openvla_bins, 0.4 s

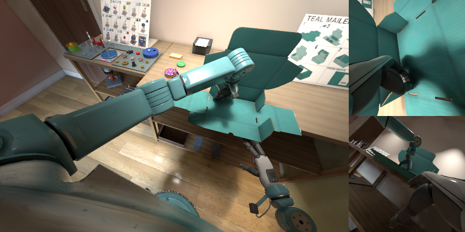R 297 162 498, -16 -20 97, 2 -98 -20, 96, tips 15 -12 123, 21 106 124, 4 106 125. L 213 -90 574, -42 36 83, -87 10 -48, 0, tips 12 -34 124, 20 -47 124, 5 -47 122. Base. Camera 1231, 0 -58 -81

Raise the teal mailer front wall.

124 92 93 113 112 152 255 128 128 128 128 128 128 128 128 128 128 128 128 128 128 128 1 128 128 128 128 128 128 128 128 128 128 128 128
